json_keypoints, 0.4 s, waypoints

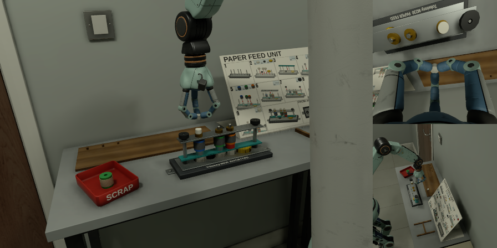R 469 95 116, 1 -1 -100, 68 73 0, 12, tips 0 -14 132, 12 7 132, -12 7 132. Base. Camera -199 371 357, 89 -31 -34, -36 -93 -7
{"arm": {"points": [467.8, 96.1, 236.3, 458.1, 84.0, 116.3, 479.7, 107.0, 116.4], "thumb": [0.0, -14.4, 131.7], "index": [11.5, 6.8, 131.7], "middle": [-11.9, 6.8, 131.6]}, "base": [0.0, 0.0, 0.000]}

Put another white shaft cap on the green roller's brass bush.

{"arm": {"points": [410.2, 70.8, 256.5, 403.3, 62.5, 136.6, 417.0, 77.0, 136.4], "thumb": [0.0, -7.7, 127.8], "index": [2.5, 1.4, 125.0], "middle": [-2.3, 1.3, 124.8]}, "base": [0.0, 0.1, 0.000]}
